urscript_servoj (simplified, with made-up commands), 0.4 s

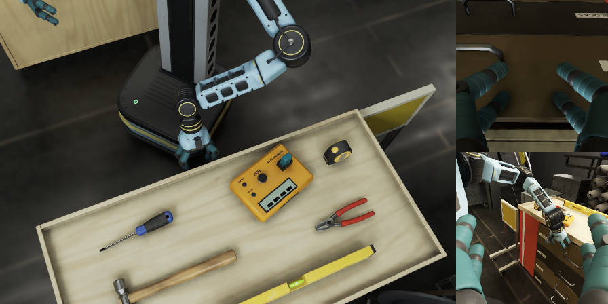R joints 22 30 -2 118 121 -85 41, 371 -90 1115, -18 98 -7, 98 19 7, 112, tips 19 -66 131, 19 66 131, -19 66 131, -19 -66 131. L joints 71 64 -99 109 -133 74 -163, 473 348 767, 27 32 -91, -76 65 0, 50, tips 19 33 132, 19 -33 131, -19 -33 131, -19 33 132. Torso joints 653. Camera 1000 600 2083, -41 -13 -90, -44 90 7
right: servoj([0.3907, 0.5291, -0.0298, 2.0645, 2.1198, -1.4841, 0.7198])
right: rq_move(0)
right: set_thumb([0.019, -0.066, 0.131])
right: set_index([0.019, 0.066, 0.131])
right: set_middle([-0.019, 0.066, 0.131])
right: set_ring([-0.019, -0.066, 0.131])
left: servoj([1.2333, 1.1133, -1.7274, 1.8944, -2.3267, 1.2870, -2.8435])
left: rq_move(142)
left: set_thumb([0.019, 0.033, 0.132])
left: set_index([0.019, -0.033, 0.131])
left: set_middle([-0.019, -0.033, 0.131])
left: set_ring([-0.019, 0.033, 0.132])
set_torso([0.653])

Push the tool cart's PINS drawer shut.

right: servoj([0.3896, 0.5295, -0.0286, 2.0657, 2.1206, -1.4842, 0.7200])
left: servoj([1.2359, 1.1178, -1.7249, 1.9620, -2.3379, 1.3322, -2.8006])
left: set_ring([-0.019, 0.033, 0.131])
